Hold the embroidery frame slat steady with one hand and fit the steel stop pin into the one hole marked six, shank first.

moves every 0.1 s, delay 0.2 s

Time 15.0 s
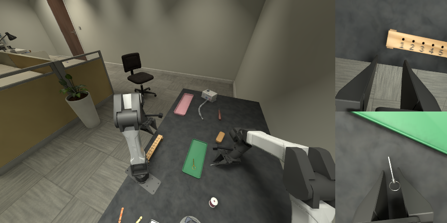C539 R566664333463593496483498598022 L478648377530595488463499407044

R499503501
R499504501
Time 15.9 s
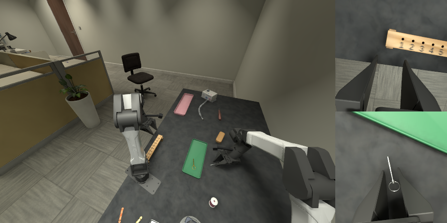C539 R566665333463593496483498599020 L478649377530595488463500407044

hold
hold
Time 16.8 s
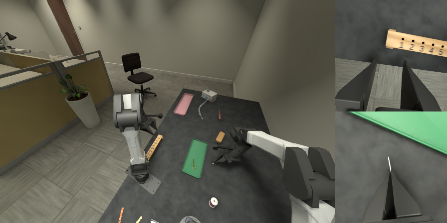C539 R566662334463593497483496598002 L478649377530595488463500407044

R498484496
hold
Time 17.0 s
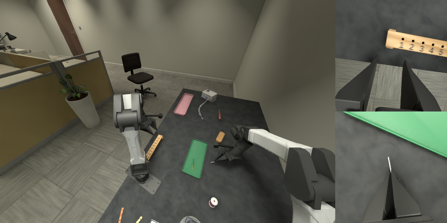C539 R566658334463593498483496598002 L478649377530595488463500407044

hold
hold
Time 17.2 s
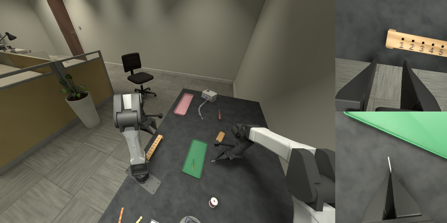C539 R566656334463593497483496598002 L478649377530595488463500407044

R499496499
L499501500500501501497
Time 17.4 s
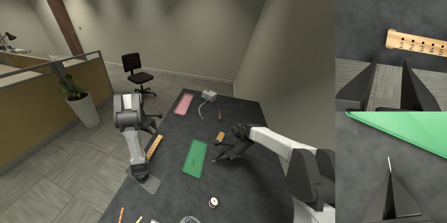C539 R566656334463593496483497599002 L478649377530595488463500407044

R496495500502499501500 L500506500
R492494501504497500500 L501512500500501500495
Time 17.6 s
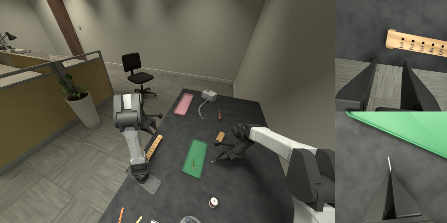C539 R566656333463593496483497599002 L478649377530595488463500407041

R486493502509493500500 L503521501499500500500
R480493504513488500500 L505528502498499499500
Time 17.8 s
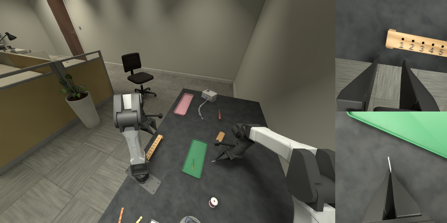C539 R566656333463593496483497598002 L479649376529595488463500407036

R477493506518484500500 L507532504
R475493509521481500500 L507531505500498499500
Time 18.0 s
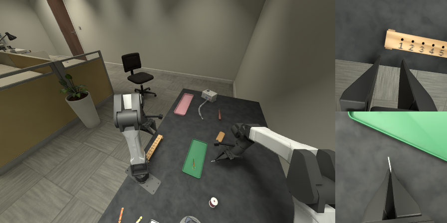C539 R562655333463593498479493598002 L479653375530594485462497408036

R475493511523480500500 L507528506
R475493512524479499500 L506523506502498499500
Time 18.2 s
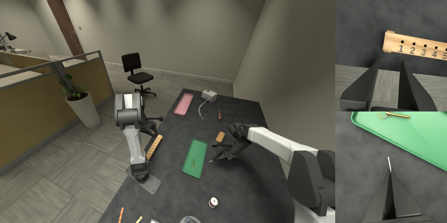C539 R560654333462593501473488596002 L480657375530594483462496408036

R474493513525479499500 L505517506
R473492513525479499500 L505512506
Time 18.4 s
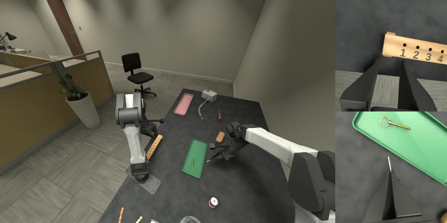C539 R556653334462592506465479591002 L481661375530594483462495407036

R473493512525479499500
R473493512525479499500 L503505504501499499482
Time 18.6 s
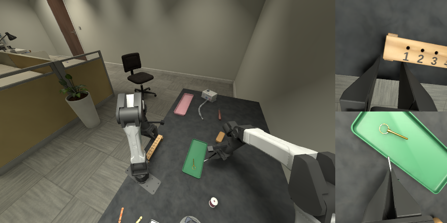C539 R550652334460591513454468583002 L481663375530594484463496407036

R473493512525479499500
R472493513525479499500 L502503502501499499464
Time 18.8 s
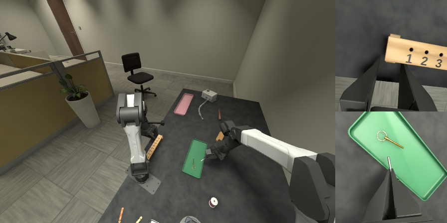C539 R547651335459590517449462577002 L482664376530594484463497407036

R472492514526479499500
R472492514526479499500
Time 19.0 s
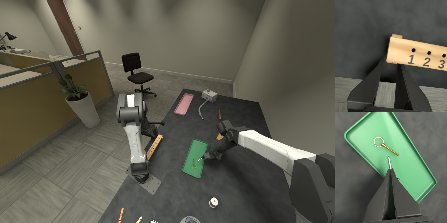C539 R543651336457588522442455567002 L482664376530594485463497407013

R471490514526479499500
R471489513526479499500
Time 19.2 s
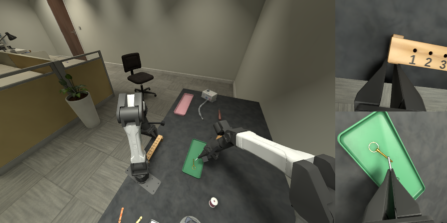C539 R538650336455585526435449557002 L482665376531594485463497407013

R471489513526479499500
R471489512526479499500
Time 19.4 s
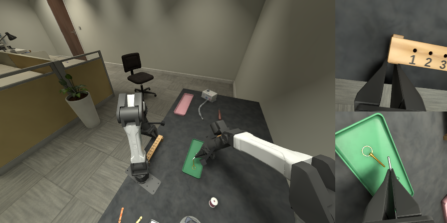C539 R534649337452582530431443544002 L482665376532594485463497407013

R471488512526479499500
R470488511525479499500
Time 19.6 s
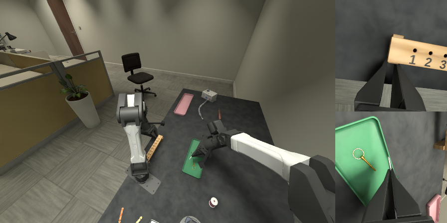C539 R530648338449579534427439531002 L482665376532594485463497407013

R470488511525479500500
R470488511525479500500
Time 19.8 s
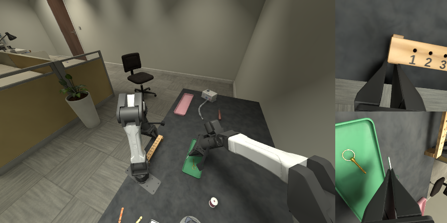C539 R525647339446575537424437517002 L482665376532594485463497407013

R469489511525479500500
R469489511525478500500
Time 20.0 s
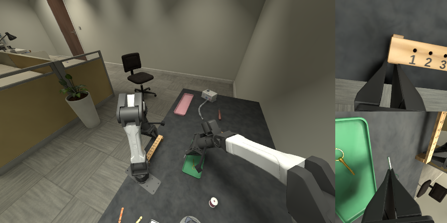C539 R521645340443572539423436504002 L482665376532594485463497407013

R469489510525478500500
R469488509525477500500
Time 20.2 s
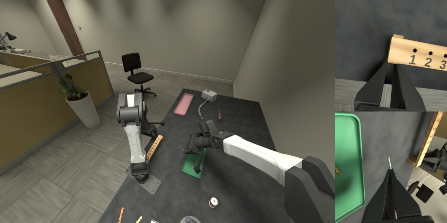C539 R516644341438567541423437487002 L482665376532594485463497407013

R469489509524477501500
R468489508524477501500
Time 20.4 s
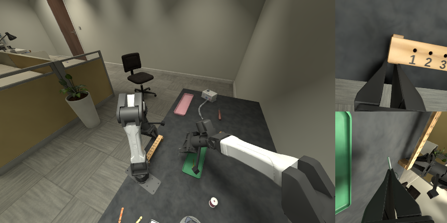C539 R512643342434563542425440473002 L482665376532594485463497407013

R468490507524477501500
R467489506524477500500
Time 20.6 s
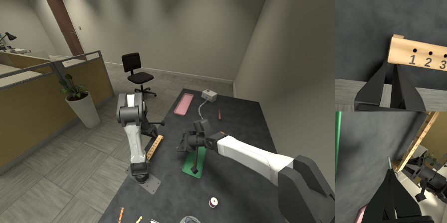C539 R508642343431560542427442463002 L482665376532594485463497407013

R467489506525477500500
R466489506525478500500
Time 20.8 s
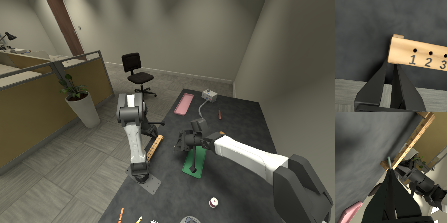C539 R504641343427555540432446451002 L482665376532594485463497407013

R467490505525478500500
R467491505524478500500
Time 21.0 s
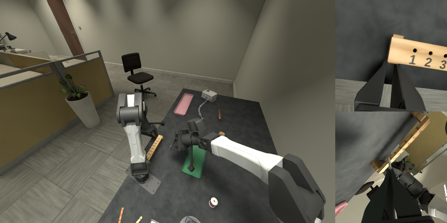C539 R498640344422550538439454436002 L482665376532594485463497407013

R468490505524477500500
R469490504524477500500
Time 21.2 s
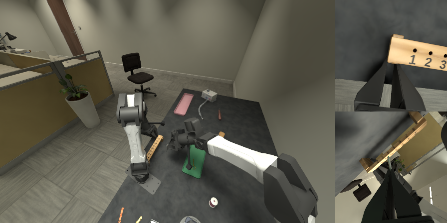C539 R494639345419547535445461426002 L482665376532594485463497407013

R469491503524477500500
R469493501524477500500
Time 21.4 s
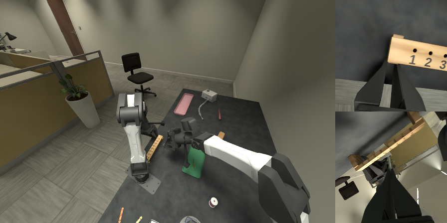C539 R490638345417544533451467419002 L482665376532594485463497407013

R469493501523477500500
R470494500523478500500
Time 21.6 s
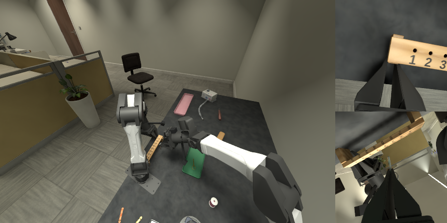C539 R486636346413541529459476412002 L482665376532594485463497407013

R474497500520480499500
R480502498517483499500
